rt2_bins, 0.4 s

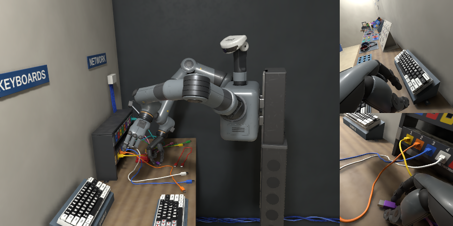R 485 57 15, -24 23 -94, 79 61 -5, 9, tips 26 28 124, 25 65 125, 6 44 75, -13 40 67. L 487 387 221, 44 10 -89, 22 -97 0, 9, tips 25 -28 124, 25 -64 125, 6 -43 75, -13 -40 67. Base. Camera -73 1486 674, 30 -92 -25, -95 -30 -5

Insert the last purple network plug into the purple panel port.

0 128 128 128 128 128 128 237 128 131 128 128 125 128 128 128 128 128 128 128 128 128 128 128 128 128 229 128 128 128 128 128 128 128 128 128 128 128 128 128 128 128
